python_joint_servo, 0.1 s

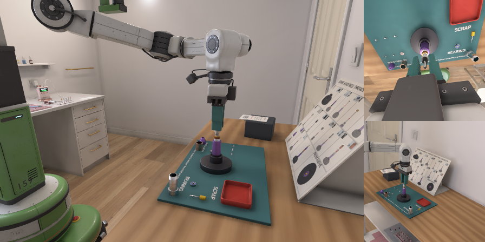R joints -43 74 86 77 -73 -90 -34, 875 7 147, 0 0 -100, 0 -100 0, 23. Torso joints 481. Base. Camera 965 -584 340, -31 90 -29, 95 32 0
arm.servo_j([-0.742, 1.290, 1.504, 1.343, -1.280, -1.575, -0.595])
arm.gripper.move(0.023)
torso.move(0.481)
base.move(0.000, 0.000, 0.000)

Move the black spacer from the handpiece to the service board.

arm.servo_j([-0.747, 1.287, 1.503, 1.349, -1.278, -1.568, -0.594])
arm.gripper.move(0.009)
